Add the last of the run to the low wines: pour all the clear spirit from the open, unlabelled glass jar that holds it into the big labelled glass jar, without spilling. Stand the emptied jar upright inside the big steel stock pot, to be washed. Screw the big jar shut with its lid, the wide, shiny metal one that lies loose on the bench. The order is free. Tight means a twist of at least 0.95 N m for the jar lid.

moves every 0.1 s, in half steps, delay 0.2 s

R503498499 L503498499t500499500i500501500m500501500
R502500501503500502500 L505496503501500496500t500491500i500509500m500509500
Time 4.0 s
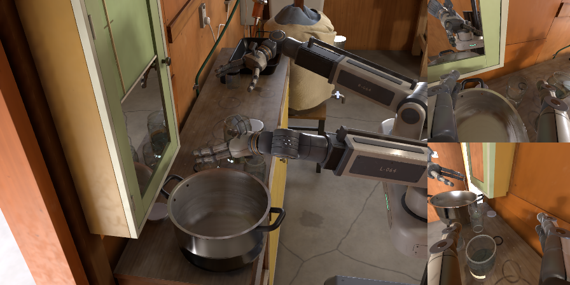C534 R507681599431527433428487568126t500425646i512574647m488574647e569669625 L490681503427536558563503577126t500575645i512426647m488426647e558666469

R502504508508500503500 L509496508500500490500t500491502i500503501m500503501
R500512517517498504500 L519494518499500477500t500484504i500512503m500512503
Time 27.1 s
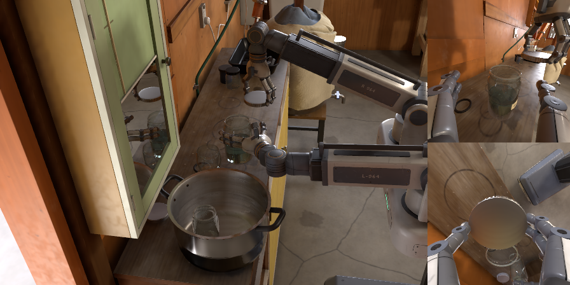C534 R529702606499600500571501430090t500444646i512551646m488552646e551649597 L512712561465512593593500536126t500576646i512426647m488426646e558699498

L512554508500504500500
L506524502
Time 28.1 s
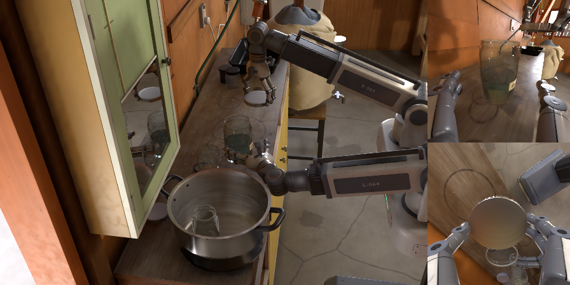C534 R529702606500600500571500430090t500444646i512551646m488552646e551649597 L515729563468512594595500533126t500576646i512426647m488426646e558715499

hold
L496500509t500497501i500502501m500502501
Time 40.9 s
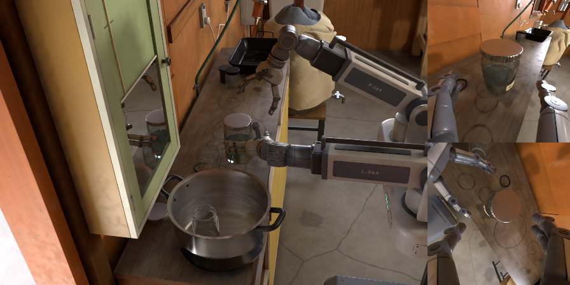C534 R525691580459591506427464558114t500433645i512565647m488565647e572647573 L515720562468537587594499535126t500576645i512425646m488426646e559695501

hold
hold
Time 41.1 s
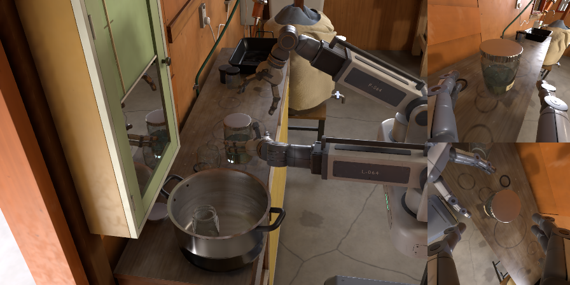C534 R525691580459591506427464558114t500433645i512565647m488565647e572647573 L515720562468537587594499535126t500576645i512425646m488426646e559695501

hold
hold
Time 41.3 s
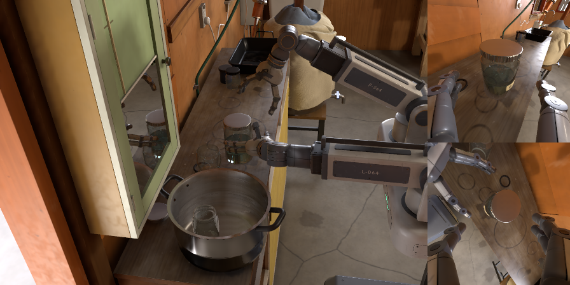C534 R525691580459591506427464558114t500433645i512565647m488565647e572647573 L515720562468537587594499535126t500576645i512425646m488426646e559695501

done
